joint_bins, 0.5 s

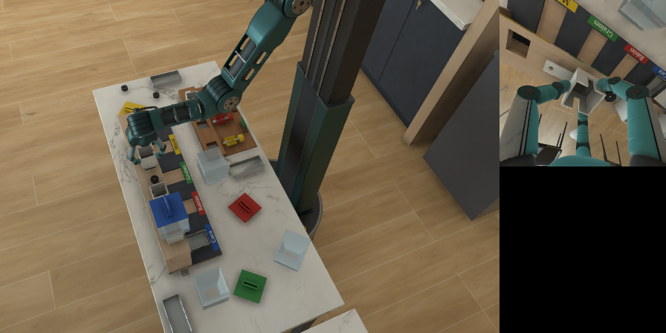R joints -10 29 72 -40 -104 -90, 533 12 200, 0 1 -100, -2 100 1, 50, tips 0 -30 152, 30 18 152, -30 18 152. Torso joints 805. Base. Camera 585 851 1347, -26 -49 -83, -92 38 6

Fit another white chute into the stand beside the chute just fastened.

128 127 116 130 137 136 61 128 128 128 127 129 128 128 128 128 128 128 128 128
